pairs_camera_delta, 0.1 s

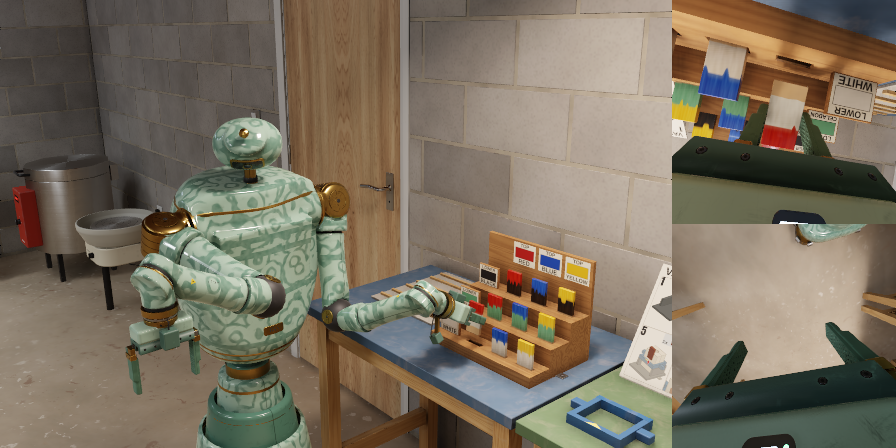R -331 299 1367, 3 96 29, 80 -19 57, 110. L 366 247 1853, 72 30 63, -59 -22 78, 44. Base. Camera 1663, -3 -96 -29

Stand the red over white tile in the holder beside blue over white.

R: position x=+0 y=+0 z=+0 | L: position x=+0 y=+9 z=+2 rotation rx=+0.3 ry=+0.1 rz=-0.6 grip=-9 | base forward=+0 left=+0 turn_left=+0.0
